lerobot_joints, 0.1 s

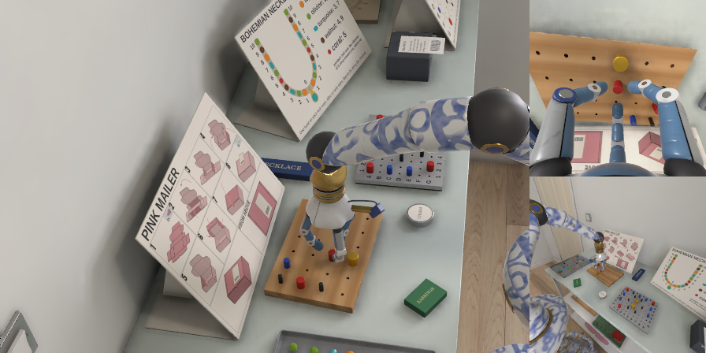R joints -19 43 -44 96 35 55 -80, 543 -102 877, 0 -1 -100, 74 67 -1, 35, tips 0 -25 146, 22 13 147, -22 13 147. Torso joints 498. Camera 642 924 2017, 1 -74 -67, -99 7 -10
{"j1.pos": -19.2, "j2.pos": 43.5, "j3.pos": -44.2, "j4.pos": 95.5, "j5.pos": 34.8, "j6.pos": 55.4, "j7.pos": -79.5, "grip.pos": 24, "thumb_x.pos": 0.0, "thumb_y.pos": -25.3, "thumb_z.pos": 146.3, "index_x.pos": 22.0, "index_y.pos": 12.7, "index_z.pos": 146.8, "middle_x.pos": -21.9, "middle_y.pos": 12.5, "middle_z.pos": 146.5, "t1.pos": 498.3}

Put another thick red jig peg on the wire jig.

{"j1.pos": -18.9, "j2.pos": 44.1, "j3.pos": -43.7, "j4.pos": 95.7, "j5.pos": 35.2, "j6.pos": 54.7, "j7.pos": -79.7, "grip.pos": 20, "thumb_x.pos": 0.0, "thumb_y.pos": -21.3, "thumb_z.pos": 146.3, "index_x.pos": 17.0, "index_y.pos": 9.7, "index_z.pos": 146.8, "middle_x.pos": -17.9, "middle_y.pos": 10.5, "middle_z.pos": 146.5, "t1.pos": 498.2}
